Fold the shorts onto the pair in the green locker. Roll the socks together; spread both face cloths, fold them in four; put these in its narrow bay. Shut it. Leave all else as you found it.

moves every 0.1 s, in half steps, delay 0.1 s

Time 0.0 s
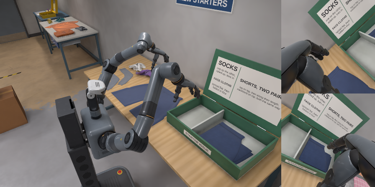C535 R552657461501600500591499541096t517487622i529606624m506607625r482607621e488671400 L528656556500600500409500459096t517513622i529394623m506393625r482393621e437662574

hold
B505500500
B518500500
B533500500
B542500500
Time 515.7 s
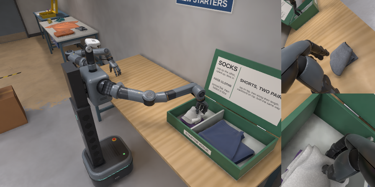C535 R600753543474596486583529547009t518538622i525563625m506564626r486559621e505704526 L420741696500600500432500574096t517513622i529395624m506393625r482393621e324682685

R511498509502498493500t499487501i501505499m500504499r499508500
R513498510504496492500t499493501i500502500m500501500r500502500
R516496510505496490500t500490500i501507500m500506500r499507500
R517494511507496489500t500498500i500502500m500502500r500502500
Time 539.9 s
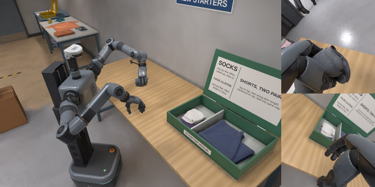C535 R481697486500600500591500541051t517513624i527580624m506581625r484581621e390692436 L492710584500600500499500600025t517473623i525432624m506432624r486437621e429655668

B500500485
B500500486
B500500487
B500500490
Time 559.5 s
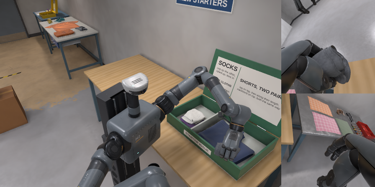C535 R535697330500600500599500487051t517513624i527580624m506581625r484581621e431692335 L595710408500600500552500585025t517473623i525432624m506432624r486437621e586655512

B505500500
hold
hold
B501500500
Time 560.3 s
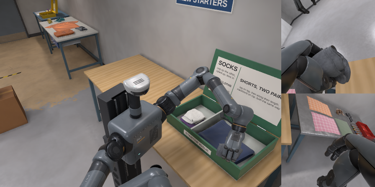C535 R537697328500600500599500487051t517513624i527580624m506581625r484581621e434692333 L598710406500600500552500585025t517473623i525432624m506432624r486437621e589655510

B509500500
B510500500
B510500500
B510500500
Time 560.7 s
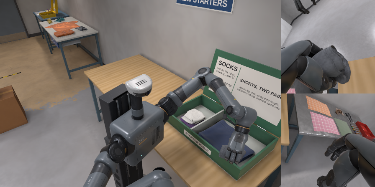C535 R540697325500600500599500487051t517513624i527580624m506581625r484581621e436692331 L600710403500600500552500585025t517473623i525432624m506432624r486437621e592655507

B510500500
B509500500
B508500500
B507500500
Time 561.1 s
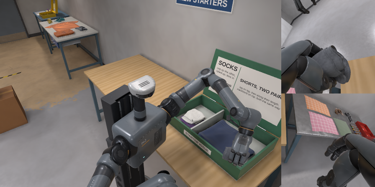C535 R543697323500600500599500487051t517513624i527580624m506581625r484581621e439692328 L603710400500600500552500585025t517473623i525432624m506432624r486437621e594655504

B505500500
B503500500
hold
B500500502
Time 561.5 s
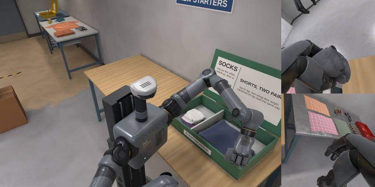C535 R544697322500600500599500487051t517513624i527580624m506581625r484581621e441692327 L605710399500600500552500585025t517473623i525432624m506432624r486437621e596655503

B500500504
B500500507
B500500509
B500500512
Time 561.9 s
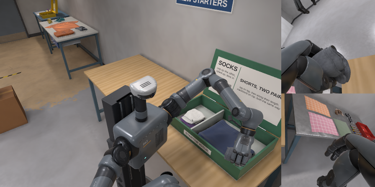C535 R546697323500600500599500489051t517513624i527580624m506581625r484581621e442692326 L605710401500600500551500586025t517473623i525432624m506432624r486437621e595655505

B500500514
B500500515
B500500516
B500500516
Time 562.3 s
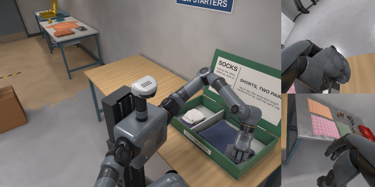C535 R551697326500600500600500493051t517513624i527580624m506581625r484581621e448692324 L607710406500600500547500588025t517473623i525432624m506432624r486437621e592655510

B500500517
B500500517
B500500517
B500500515
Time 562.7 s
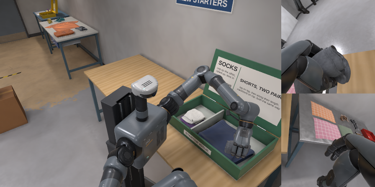C535 R558697329500600500600500498051t517513624i527580624m506581625r484581621e454692323 L609710413500600500542500591025t517473623i525432624m506432624r486437621e589655515

B500500514
B500500513
B500500511
B500500508
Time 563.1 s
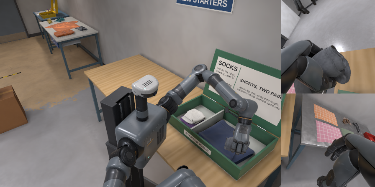C535 R562697332500600500600500502051t517513624i527580624m506581625r484581621e459692322 L611710418500600500539500592025t517473623i525432624m506432624r486437621e587655519

B500500506
hold
B500500502
B500500502
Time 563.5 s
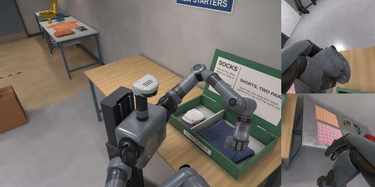C535 R564697333500600500600500503051t517513624i527580624m506581625r484581621e461692321 L611710419500600500538500593025t517473623i525432624m506432624r486437621e586655520

B500500504
B500500507
B500500511
B500500513
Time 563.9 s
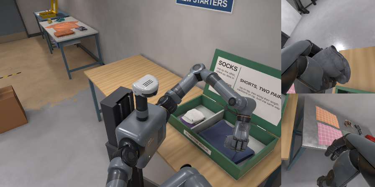C535 R566697334500600500600500505051t517513624i527580624m506581625r484581621e463692321 L612710421500600500536500593025t517473623i525432624m506432624r486437621e584655522

B500500515
B500500515
B500500517
B500500517
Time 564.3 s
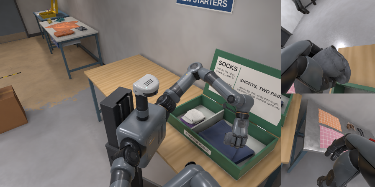C535 R571697338500600500600500510051t517513624i527580624m506581625r484581621e469692320 L613710427500600500532500595025t517473623i525432624m506432624r486437621e581655527

B500500517
B500500516
B500500516
B500500515
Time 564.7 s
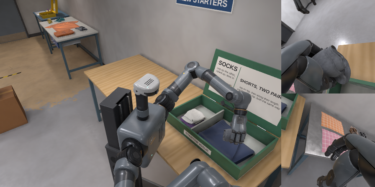C535 R577697343500600500599500514051t517513624i527580624m506581625r484581621e476692320 L614710434500600500527500596025t517473623i525432624m506432624r486437621e577655531

B500500513
B500500510
B500500508
B500500505
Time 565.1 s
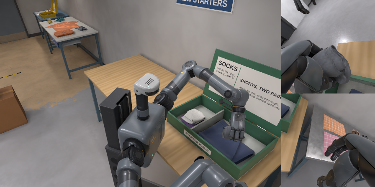C535 R580697346500600500598500518051t517513624i527580624m506581625r484581621e480692319 L615710438500600500524500597025t517473623i525432624m506432624r486437621e574655535

B500500503
hold
B500500503
B500500505
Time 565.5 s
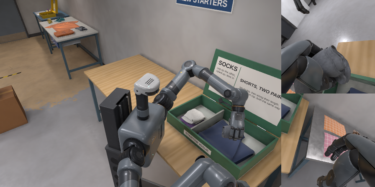C535 R581697347500600500598500518051t517513624i527580624m506581625r484581621e481692319 L615710439500600500523500597025t517473623i525432624m506432624r486437621e574655535

B500500508
B500500511
B500500513
B500500515
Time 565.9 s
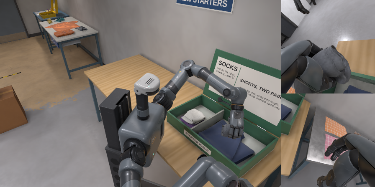C535 R584697349500600500598500521051t517513624i527580624m506581625r484581621e485692319 L615710443500600500520500598025t517473623i525432624m506432624r486437621e571655538

B500500516
B500500517
B500500517
B500500517
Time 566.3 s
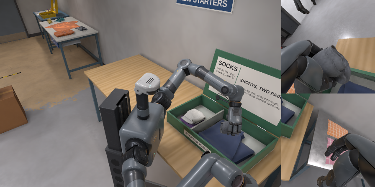C535 R589697354500600500597500526051t517513624i527580624m506581625r484581621e492692320 L615710449500600500515500599025t517473623i525432624m506432624r486437621e567655542

B500500516
B500500515
B500500514
B500500513
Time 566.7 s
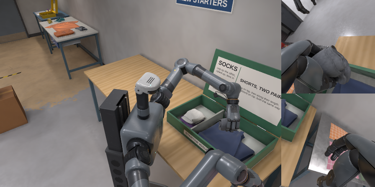C535 R593697359500600500595500531051t517513624i527580624m506581625r484581621e498692320 L615710455500600500511500599025t517473623i525432624m506432624r486437621e563655546

B500500510
B500500507
B500500505
hold
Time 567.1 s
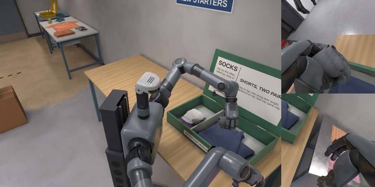C535 R595697362500600500594500533051t517513624i527580624m506581625r484581621e501692320 L615710459500600500508500600025t517473623i525432624m506432624r486437621e560655548

B500500502
B500500503
B500500505
B500500508
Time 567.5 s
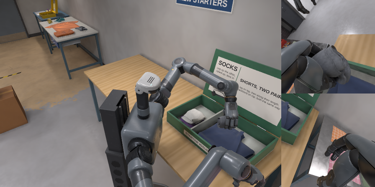C535 R596697363500600500594500534051t517513624i527580624m506581625r484581621e502692320 L615710460500600500507500600025t517473623i525432624m506432624r486437621e559655548

B500500511
B500500514
B500500515
B500500516
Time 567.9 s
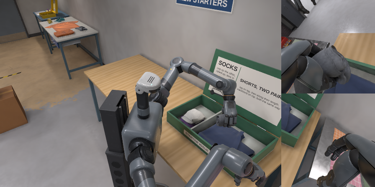C535 R599697367500600500593500537051t517513624i527580624m506581625r484581621e507692321 L615710465500600500503500600025t517473623i525432624m506432624r486437621e556655551

B500500517
B500500517
B500500517
B500500516
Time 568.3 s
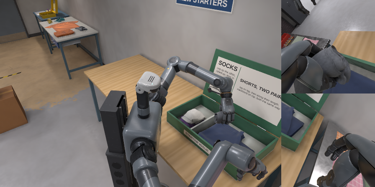C535 R603697373500600500591500542051t517513624i527580624m506581625r484581621e513692323 L614710471500600500498500600025t517473623i525432624m506432624r486437621e551655554

B500500516
B500500514
B500500512
B500500509
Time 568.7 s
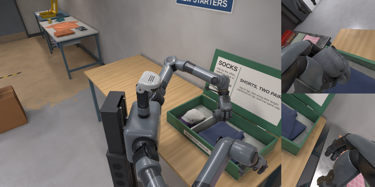C535 R607697378500600500589500546051t517513624i527580624m506581625r484581621e519692324 L613710477500600500494500600025t517473623i525432624m506432624r486437621e546655557

B500500507
B500500505
hold
B500500502
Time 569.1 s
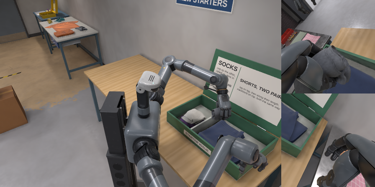C535 R608697380500600500588500547051t517513624i527580624m506581625r484581621e521692324 L612710479500600500493500600025t517473623i525432624m506432624r486437621e544655558

B500500503
B500500506
B500500509
B500500512
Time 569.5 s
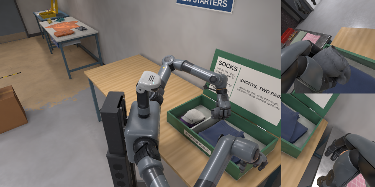C535 R609697382500600500587500548051t517513624i527580624m506581625r484581621e523692325 L612710481500600500491500600025t517473623i525432624m506432624r486437621e543655559

B500500513
B500500515
B500500516
B500500517
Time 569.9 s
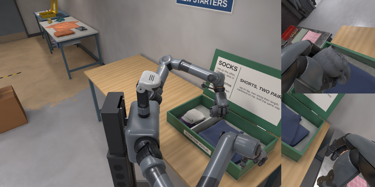C535 R612697388500600500585500552051t517513624i527580624m506581625r484581621e528692327 L610710486500600500487500599025t517473623i525432624m506432624r486437621e538655561

B500500517
B500500517
B500500516
B500500515
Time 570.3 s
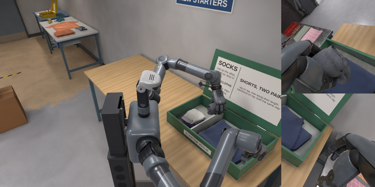C535 R615697394500600500583500556051t517513624i527580624m506581625r484581621e534692329 L609710492500600500482500598025t517473623i525432624m506432624r486437621e533655564

B500500513
B500500512
B500500510
B500500507
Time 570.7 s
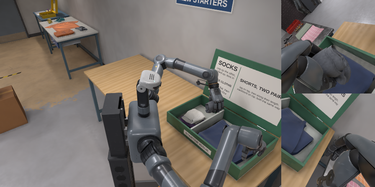C535 R617697399500600500580500559051t517513624i527580624m506581625r484581621e539692331 L607710497500600500478500598025t517473623i525432624m506432624r486437621e528655566

B500500504
hold
B500500502
B500500504
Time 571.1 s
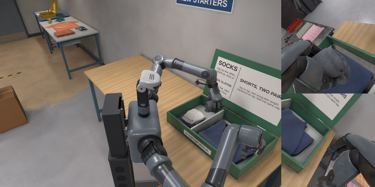C535 R617697400500600500580500560051t517513624i527580624m506581625r484581621e540692332 L607710498500600500477500597025t517473623i525432624m506432624r486437621e527655566

B500500507
B500500509
B500500511
B500500514
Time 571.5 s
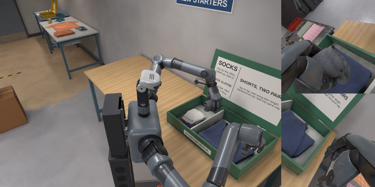C535 R618697403500600500578500562051t517513624i527580624m506581625r484581621e543692333 L605710501500600500475500597025t517473623i525432624m506432624r486437621e525655567

B500500516
B500500516
B500500516
B500500517
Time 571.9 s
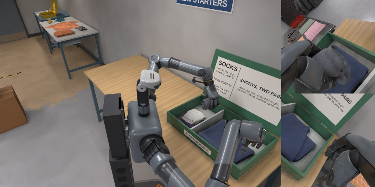C535 R621697410500600500575500566051t517513624i527580624m506581625r484581621e548692336 L603710507500600500470500596025t517473623i525432624m506432624r486437621e519655569

B500500517
B500500516
B500500515
B500500514
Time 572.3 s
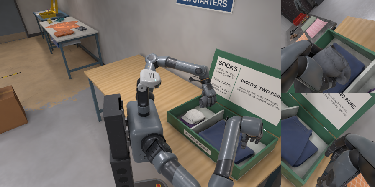C535 R622697416500600500572500569051t517513624i527580624m506581625r484581621e554692339 L600710512500600500466500594025t517473623i525432624m506432624r486437621e513655570

B500500512
B500500509
B500500506
B500500504
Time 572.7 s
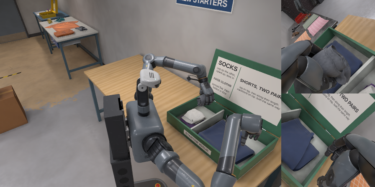C535 R623697421500600500570500571051t517513624i527580624m506581625r484581621e557692341 L598710516500600500463500593025t517473623i525432624m506432624r486437621e510655571

hold
B500500502
B500500504
B500500507
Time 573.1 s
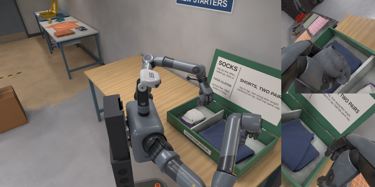C535 R624697421500600500570500572051t517513624i527580624m506581625r484581621e558692342 L598710516500600500462500593025t517473623i525432624m506432624r486437621e509655571

B500500510
B500500512
B500500514
B500500515
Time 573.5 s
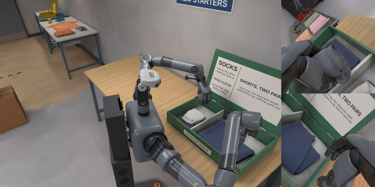C535 R625697426500600500567500574051t517513624i527580624m506581625r484581621e562692344 L595710520500600500459500591025t517473623i525432624m506432624r486437621e505655572

B500500516
B500500517
B500500517
B500500517
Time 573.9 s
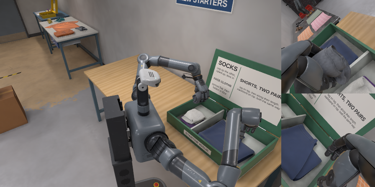C535 R626697433500600500563500577051t517513624i527580624m506581625r484581621e567692348 L592710526500600500455500589025t517473623i525432624m506432624r486437621e499655573

B500500516
B500500515
B500500513
B500500511
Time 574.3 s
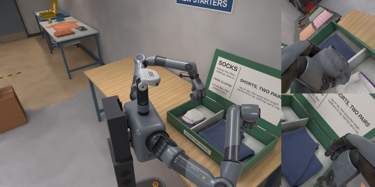C535 R626697440500600500560500580051t517513624i527580624m506581625r484581621e571692352 L588710530500600500451500587025t517473623i525432624m506432624r486437621e493655574

B500500508
B500500506
hold
B500500502
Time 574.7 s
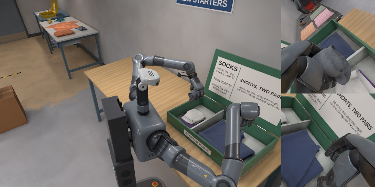C535 R626697442500600500558500581051t517513624i527580624m506581625r484581621e573692354 L587710532500600500449500586025t517473623i525432624m506432624r486437621e491655574

B500500502
B500500504
B500500507
B500500511
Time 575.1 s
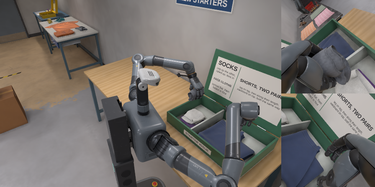C535 R627697444500600500557500582051t517513624i527580624m506581625r484581621e574692355 L586710533500600500448500586025t517473623i525432624m506432624r486437621e490655574

B500500513
B500500514
B500500515
B500500517
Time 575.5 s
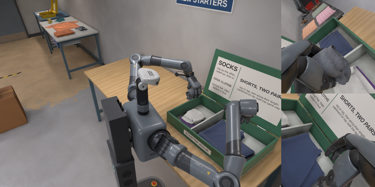C535 R627697450500600500554500584051t517513624i527580624m506581625r484581621e578692358 L583710538500600500445500583025t517473623i525432624m506432624r486437621e485655574

B500500517
B500500517
B500500516
B500500516
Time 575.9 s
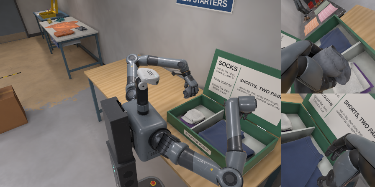C535 R627697457500600500550500587051t517513624i527580624m506581625r484581621e583692363 L578710543500600500441500580025t517473623i525432624m506432624r486437621e478655574

B500500515
B500500513
B500500511
B500500509
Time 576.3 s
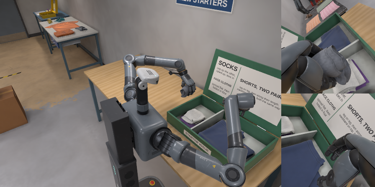C535 R626697463500600500546500589051t517513624i527580624m506581625r484581621e586692367 L574710546500600500437500578025t517473623i525432624m506432624r486437621e473655573

B500500507
B500500504
B500500502
B500500506
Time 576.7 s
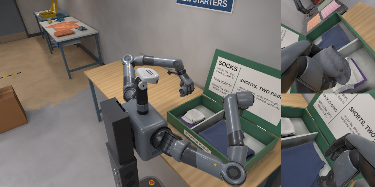C535 R626697465500600500545500589051t517513624i527580624m506581625r484581621e587692369 L573710548500600500436500577025t517473623i525432624m506432624r486437621e472655573

B500500513
B500500520
B500500522
R500500503 B500500521
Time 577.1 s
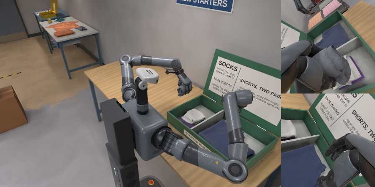C535 R625697472500600500540500592051t517513624i527580624m506581625r484581621e591692374 L568710552500600500433500574025t517473623i525432624m506432624r486437621e466655572

R500500500 B500500515
B500500507
hold
hold
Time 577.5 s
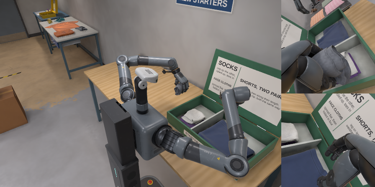C535 R625697476500600500538500593051t517513624i527580624m506581625r484581621e594692377 L565710554500600500430500572025t517473623i525432624m506432624r486437621e462655572

B500500500
hold
R500500503 L498500501
R496504514498502501500 L497500505
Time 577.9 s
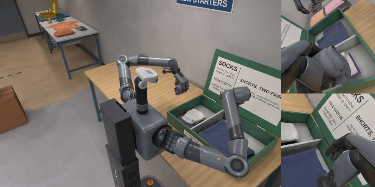C535 R625697476500600500538500593051t517513624i527580624m506581625r484581621e594692377 L565710554500600500430500572025t517473623i525432624m506432624r486437621e462655572

R491508526494506502500 L495500510
R488512542493508504500 L493500516
R486516554491510505500 L491500523
R485520557491512505500 L491498526500502500500
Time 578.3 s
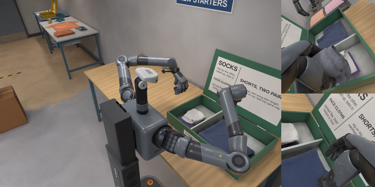C535 R622699484497600495543506590051t517513624i527580624m506581625r484581621e598693386 L563710557500600500430500572025t517473623i525432624m506432624r486437621e461656572

R485520557491512505500 L491498523
R485520557491512505500 L490500522
R484522555491512505500 L491500523
R484522555491512505500 L491498526
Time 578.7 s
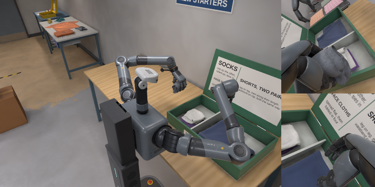C535 R619704496492599489550514585051t517513624i527580624m506581625r484581621e603694399 L562710563500600500431500572025t516473623i525432624m506432624r486437621e459657572

R485524557491510505500 L489498525
R487524556491510505500 L489500525500502500500
R486524554491512505500 L489500525
R486524554491512505500 L491500526
